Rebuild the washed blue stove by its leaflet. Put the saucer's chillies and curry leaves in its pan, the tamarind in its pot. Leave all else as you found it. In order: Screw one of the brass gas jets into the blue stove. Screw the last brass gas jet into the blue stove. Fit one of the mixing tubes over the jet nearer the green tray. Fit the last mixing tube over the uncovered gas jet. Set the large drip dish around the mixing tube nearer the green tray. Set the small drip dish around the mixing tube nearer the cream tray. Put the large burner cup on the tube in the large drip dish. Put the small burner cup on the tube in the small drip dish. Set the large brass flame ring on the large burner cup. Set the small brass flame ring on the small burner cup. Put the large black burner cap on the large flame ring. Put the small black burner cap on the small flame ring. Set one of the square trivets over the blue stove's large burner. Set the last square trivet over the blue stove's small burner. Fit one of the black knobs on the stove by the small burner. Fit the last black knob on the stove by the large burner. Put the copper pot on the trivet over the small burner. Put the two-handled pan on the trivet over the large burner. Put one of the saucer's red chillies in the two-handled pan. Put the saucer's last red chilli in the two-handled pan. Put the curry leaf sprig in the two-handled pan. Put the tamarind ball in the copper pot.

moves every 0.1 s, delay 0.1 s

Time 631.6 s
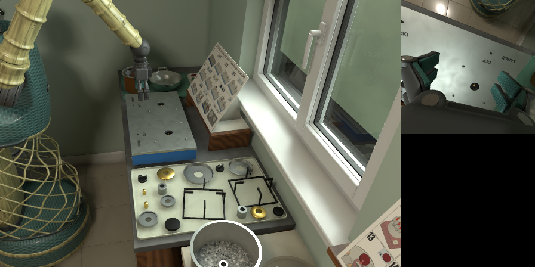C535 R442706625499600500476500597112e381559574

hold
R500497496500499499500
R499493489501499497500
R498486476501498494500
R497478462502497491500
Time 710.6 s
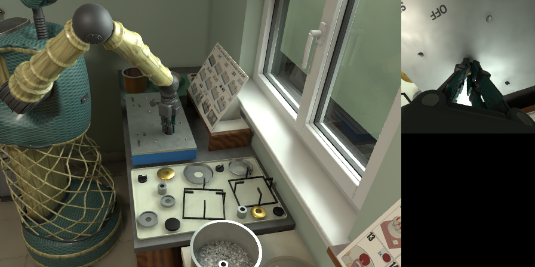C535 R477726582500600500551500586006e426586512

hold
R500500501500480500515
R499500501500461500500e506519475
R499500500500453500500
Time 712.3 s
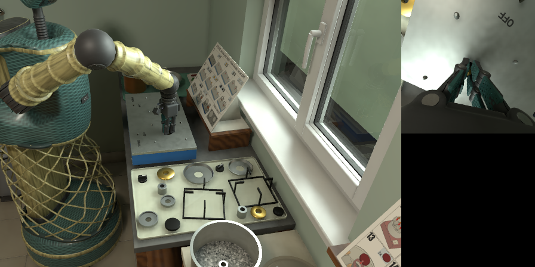C535 R477726582499600500450500587007e430600496

R500499501500529500500
R500499501500534500500e496485514
R500499501500532500500
R500499501500523500500
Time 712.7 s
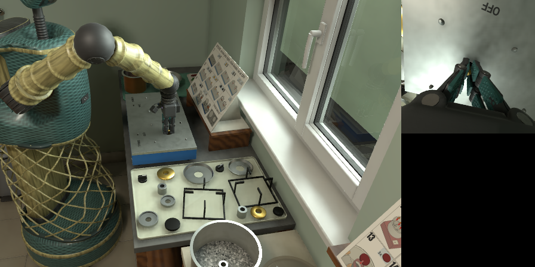C535 R477726582500600500482500598007e429596500

R500499501500515500500e499493507
R500499501500511500500
R500499501500509500500
R500499501500509500500
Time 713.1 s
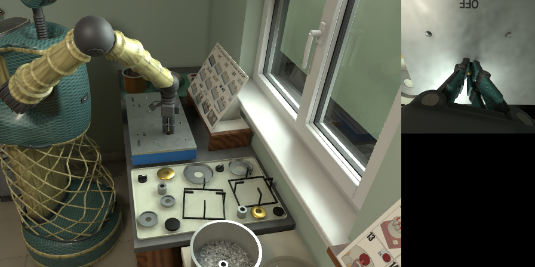C535 R477726582499600500509500600007e428592504

R500499501500509500500
R500499501500507500500
R500499501500504500500e499500500
R500499501500503500500
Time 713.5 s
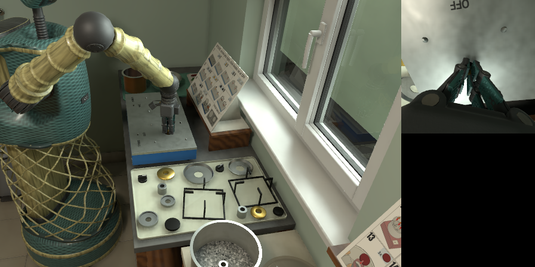C535 R477726582499600500521500598007e428590506

R500499501500503500500
R500499501500503500500
R500499501500504500500
R500500501500499500500
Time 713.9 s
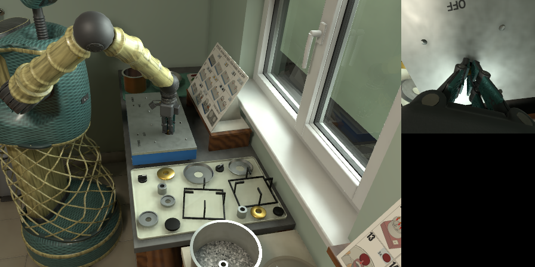C535 R477726582499600500525501597007e427590506

hold
hold
hold
hold
R500500500500500500517
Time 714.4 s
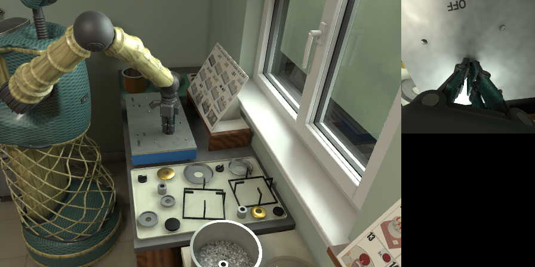C535 R477726582499600499524501597007e427590507

hold
hold
hold
hold
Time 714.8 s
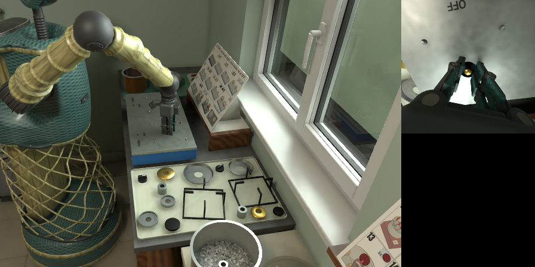C535 R477726582499600499524501597024e427590507

hold
R500492501
R501483500
R504471494e485492486
R508465486500500500532e482494479
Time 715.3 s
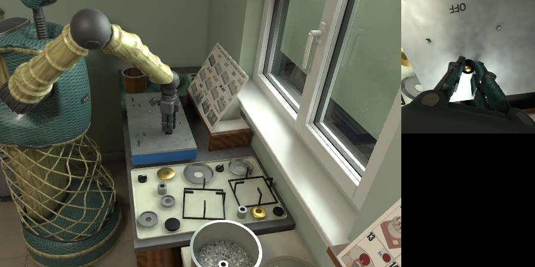C535 R477719581500600499524501597024e424587504

R519474473500499500500e485501474
R529488461e491511472
R535500453500499500500e496518471
R537503450500499500500e498519472
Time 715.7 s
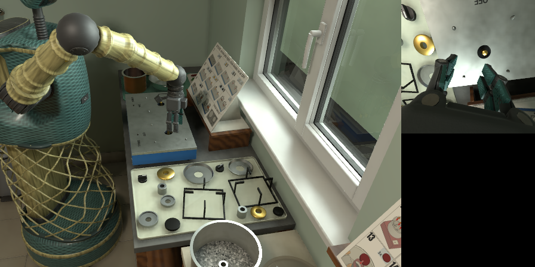C535 R488712566500600500523500597056e419591492

R535504450500498500500e500520475
R535506451e501520478
R537506450499499499500e502520481
R537506449499499499500e502520483
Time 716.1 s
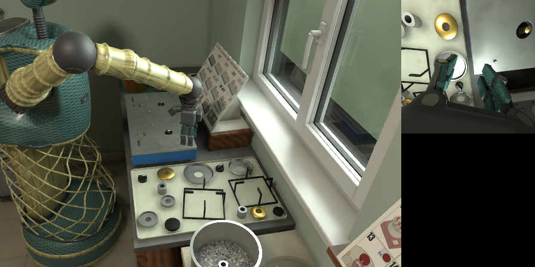C535 R502714547499600501521500598056e419598484

R536505450e503520485
R536505450499498499500e505521487
R537505450e507522489
R537505450
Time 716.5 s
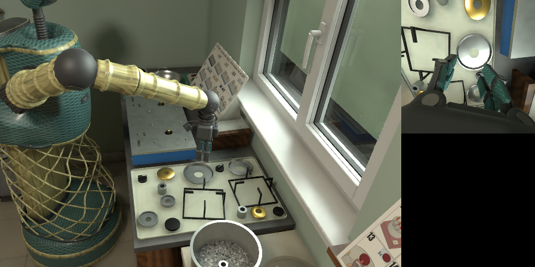C535 R519717523499600500518500598056e421609476

R537505450500499499500
R537505450500498499500e512524495
R536505451499498499500e514526497
R537506451e516527501
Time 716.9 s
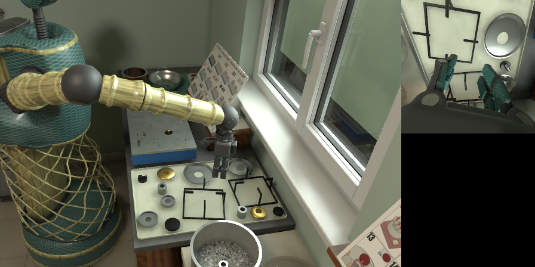C535 R533718504499600501517499599056e424617473

R537507451499499499500e518528504
R536509453499498499500e520530506
R529518462
R521528473
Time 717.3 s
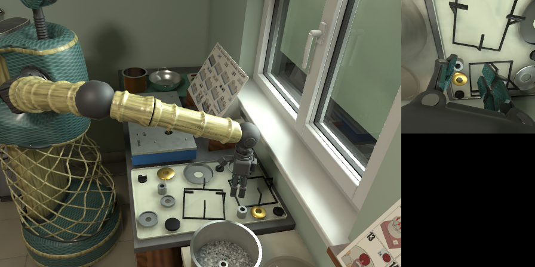C535 R549723482499600501514499599056e434633475

R511528486
R505521496
R501510501
hold
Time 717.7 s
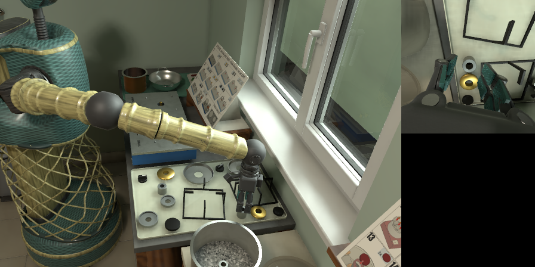C535 R552732478499600500514500599056e437639476

hold
hold
hold
R500505501
R500510501
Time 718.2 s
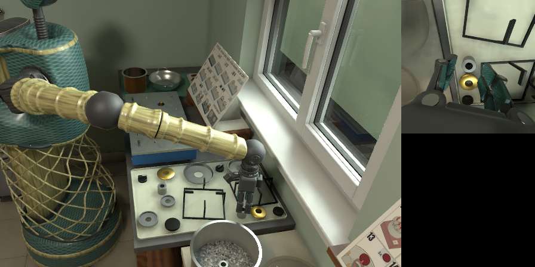C535 R552733478500600500514500599056e437639476

R500516502
R500518502
R500516501e502512498
R500512500e502510498
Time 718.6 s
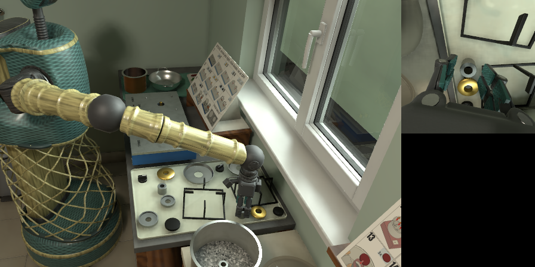C535 R552740478500600500514500599056e439642477

R500506500
hold
hold
R499500500500499500470
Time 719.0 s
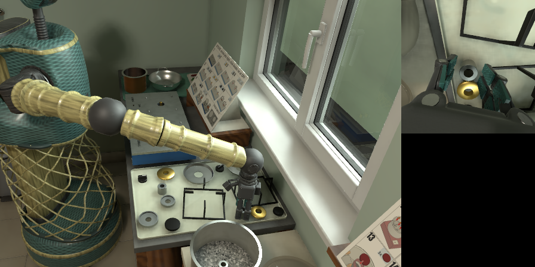C535 R552742478500600500514500599056e439644476

R500500500
hold
R500499501
hold
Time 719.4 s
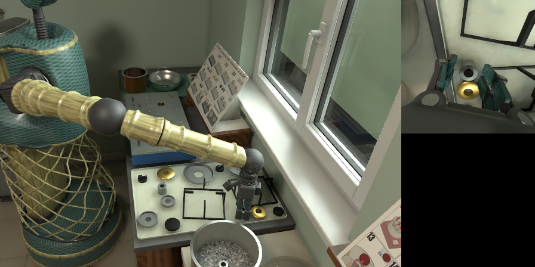C535 R552742478500600500513500599056e439644476

hold
hold
hold
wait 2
R500491501
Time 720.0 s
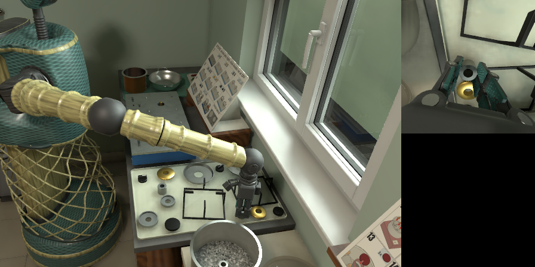C535 R552742478500600500513500599032e439644476

R499481502
R495468510
R489461521
R482467536e486468497
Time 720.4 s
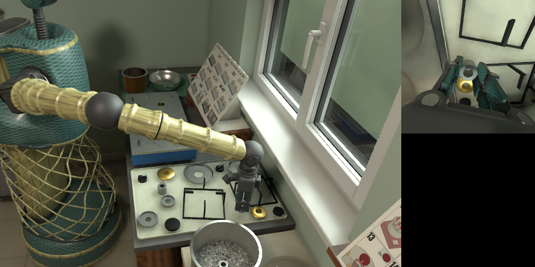C535 R551733481500600500513500599032e437639476

R475479549e485470497
R471488556e487472500
R470490558e490473504
R470491558e493475507
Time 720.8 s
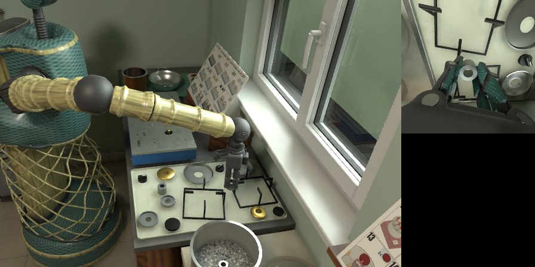C535 R540725501501600499513501599032e431625475

R470492558e495476510
R470492559501500501500e496477512
R471492558e498479514
R470492558e499479516
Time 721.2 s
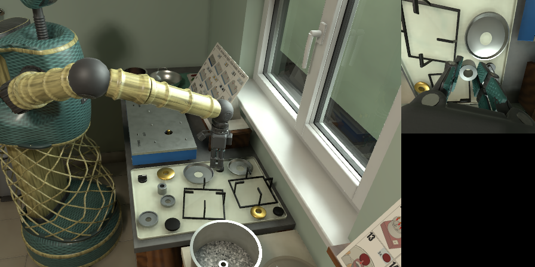C535 R526721529500600500514500599032e428612481

R470492558e500480518
R471492557e501480520
R471492558e503481522
R471491558e503481524
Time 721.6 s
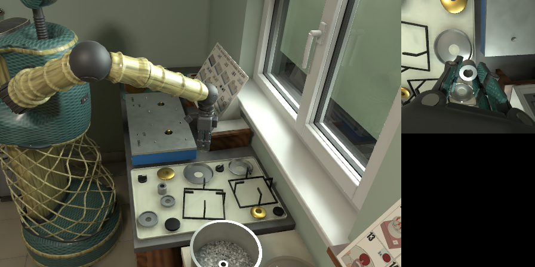C535 R514718550500600500514500599032e428605487

R470492558e503482527
R470492557e503482528
R470492557e504483530
R471491558e505484532
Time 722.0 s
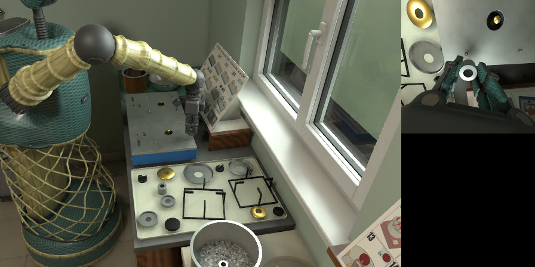C535 R500714577500600499514500599032e429595502

R471492558e505485534
R470492558e504485536
R470492557e503486537
R471492556e503487538
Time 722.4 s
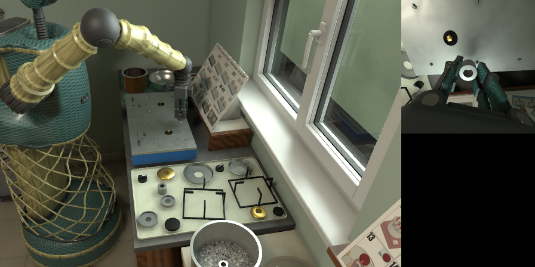C535 R489711599500600499514501599032e431589514

R471492557e502488539
R470492557e502490540
R470492557
R470492557
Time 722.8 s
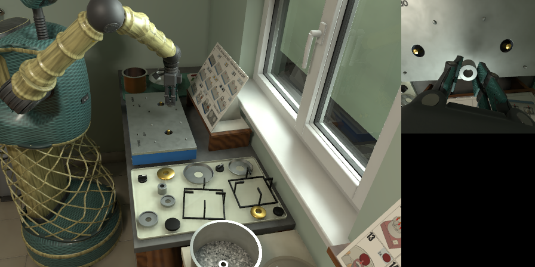C535 R476708623500600499514501599032e431584531

R472496554501500501500e501495541
R478508543e505502535
R485519530e508507529
R492523516e508509520
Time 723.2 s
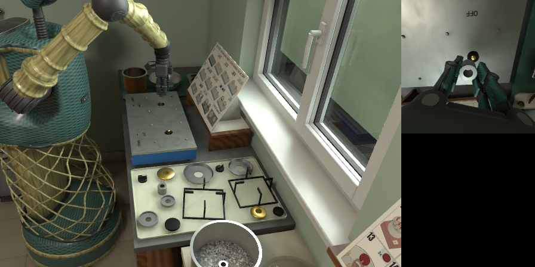C535 R465710644500600500514501599032e432582553

R497520507e507508512
R499512501
hold
hold
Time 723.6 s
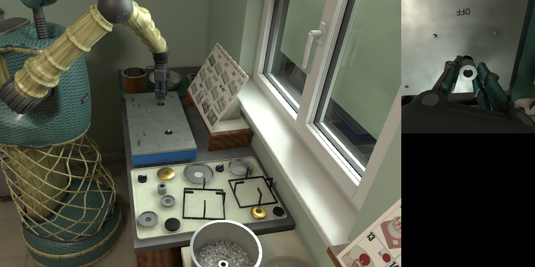C535 R464716646499600500514500599032e434584556

hold
hold
R500501499
R499502498
R498503498
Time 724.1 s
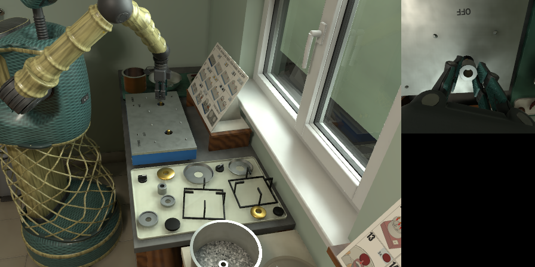C535 R464716646500600500514500599032e434584556

R499504498
R499505499
R499505500
R500505500
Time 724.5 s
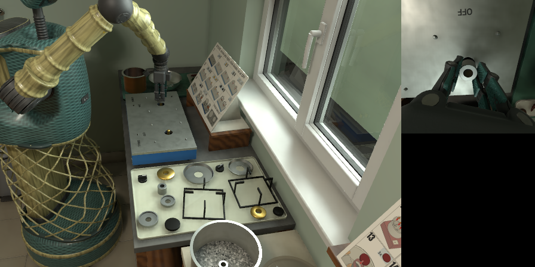C535 R463718645500600500514500599032e434584556

R500505500
R500505500
R500505500
R500505500
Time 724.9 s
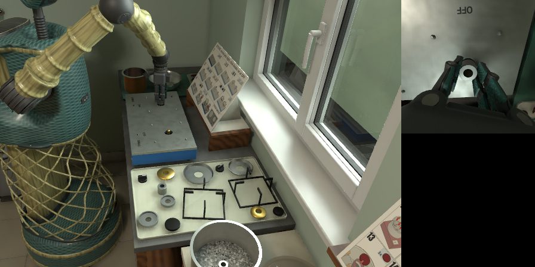C535 R463720645500600500514500599032e435585558

R500505500
R499505500
R499505500e502503501
R500505500e503503501
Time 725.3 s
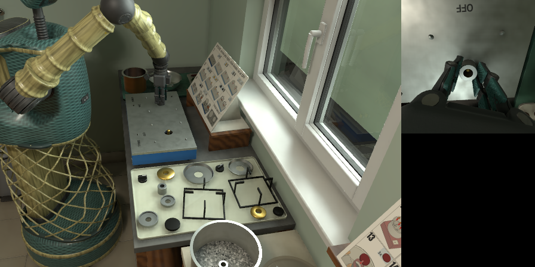C535 R463723645500600500514500599032e436586559

R500505500e502503502
R500504501e501502502
R500504501e501502502
R500502500e501501501
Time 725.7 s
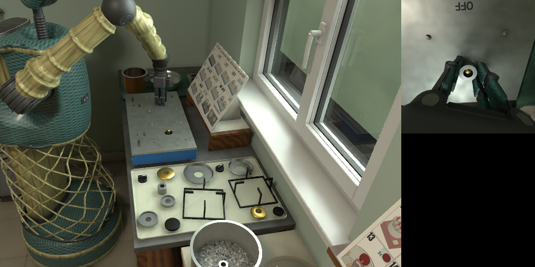C535 R463725645500600500514500599032e437587560

Re501501500
hold
hold
R500500500
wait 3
R500500500500500500513
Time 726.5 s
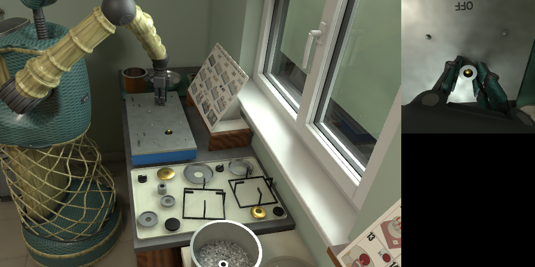C535 R463725645500600500514500599032e437587560

hold
hold
hold
hold
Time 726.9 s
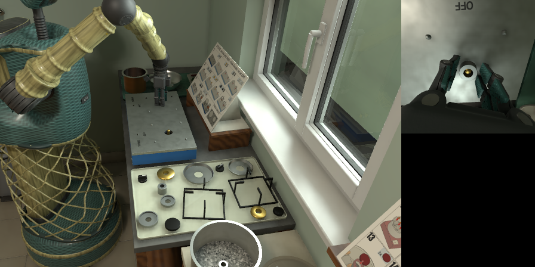C535 R463725645500600500514500599045e437587560

hold
R500493500
R500485499
R500472494500501500500
R501464487500502500510e486484475
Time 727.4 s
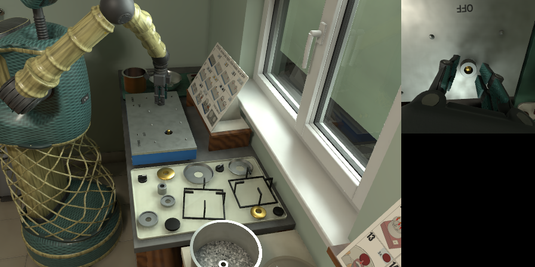C535 R463720645500600500514500599045e435586558

R503471471500504500500e486485465
R504485454500506500500e486488460
R505497444500508500500e486491458
R505503440500509500500e486494458
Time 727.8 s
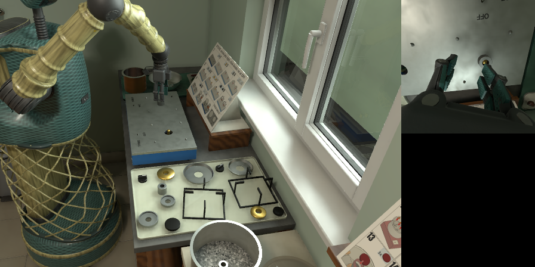C535 R465710630500600501521499598055e429579545

R506505438499509500500e486496458
R506506439499509500500e486497459
R506506439499509500500e485498460
R505506439499509500500e483499461
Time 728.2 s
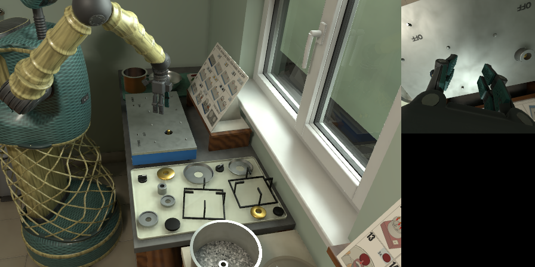C535 R467713604500600501534499594055e423577526

R505505438499509500500e482500461
R506505438499509500500e481501461
R506505439499509500500e481502462
R506505439499509500500e480504463
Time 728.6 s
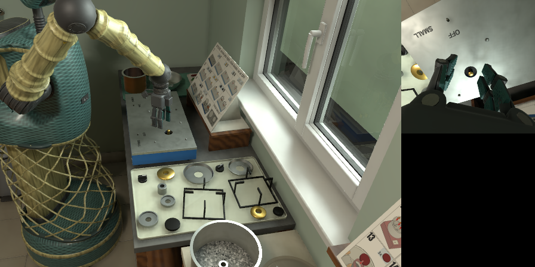C535 R469715578500600501546499589055e415578508

R506505439499509500500e479505465
R506505438499509500500e479506466
R506505438499509500500e479507467
R506505439499509500500e479508468
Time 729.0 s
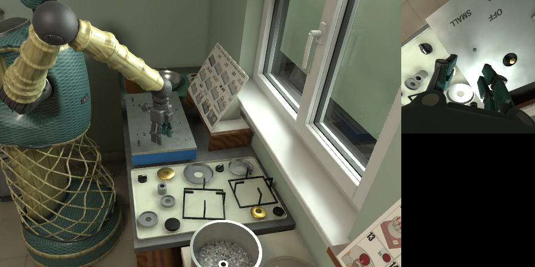C535 R471717552500600501557499582055e406580491

R506505439499509500500e479509470
R506505439499508500500e479510471
R506506439499508500500e480511473
R506509441499509500500e483512475
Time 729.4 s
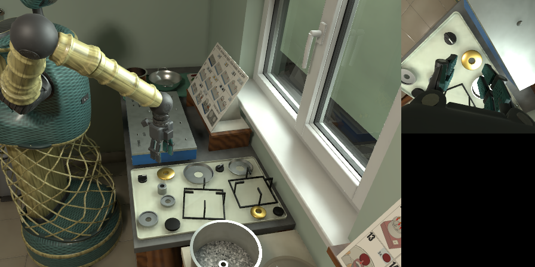C535 R474720522500600501568499573055e395586474

R505518452499507500500e494513482
R504527466499505500500e505514489
R503527482e511511496
R502520494e511507501
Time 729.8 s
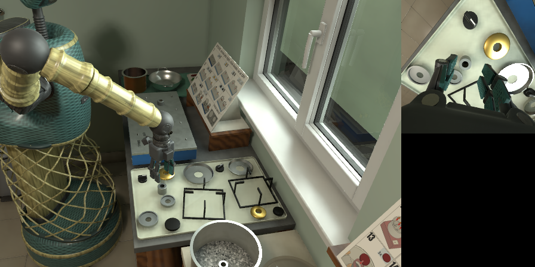C535 R475730507500600501574500567055e394592467

R500510500e507503503
Re502500502
hold
hold
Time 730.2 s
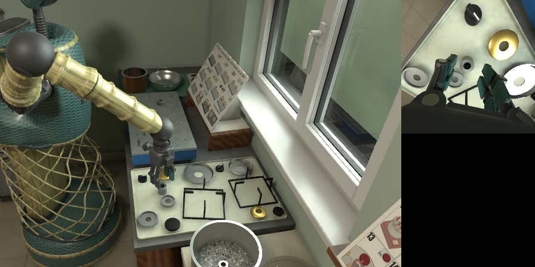C535 R475732507500600501574500567055e396593468

R500505499
R499510499
R499515499e508506500
R499518499e510507501
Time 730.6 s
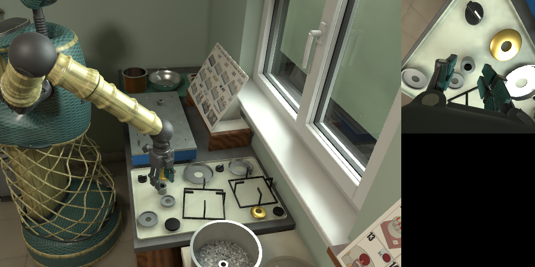C535 R475736506500600500574500567055e398595468

R500517500e510507501
R500512501e508505501
R500506501e504502501
Re501501500
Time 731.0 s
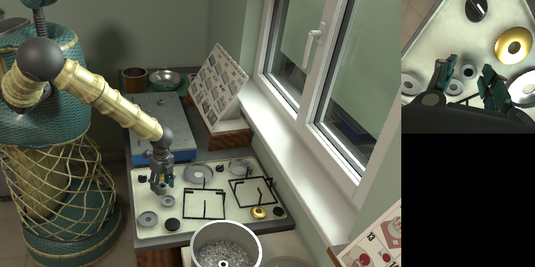C535 R475742506500600500574500567055e401597468

hold
R500499500499500500471
hold
hold
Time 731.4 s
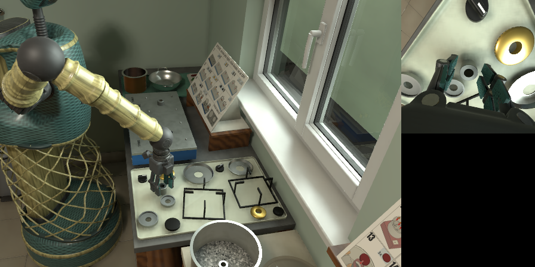C535 R475742506500600500574500567046e402597469

hold
hold
hold
R500492501
R500481502e488493497
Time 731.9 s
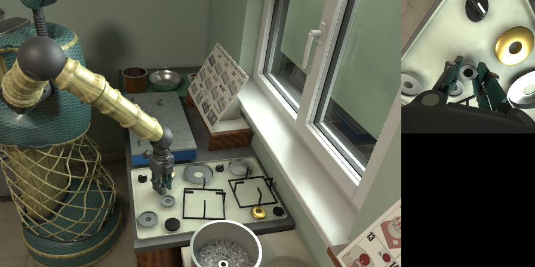C535 R475742506500600500574500567032e402596469

R500467510e484487500
R500458521e484480507
R501462539e496477519
R502471554e508479528
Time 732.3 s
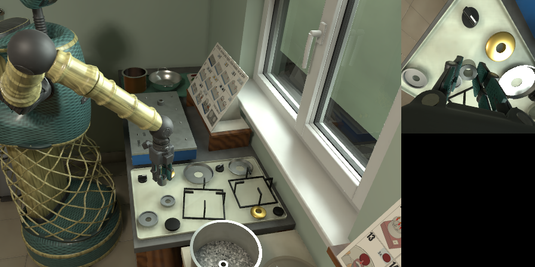C535 R475730510500600500574500567032e396591470

R503478560e516481533
R502481560e516483533
R502482561e516485534
R502482562e516486536
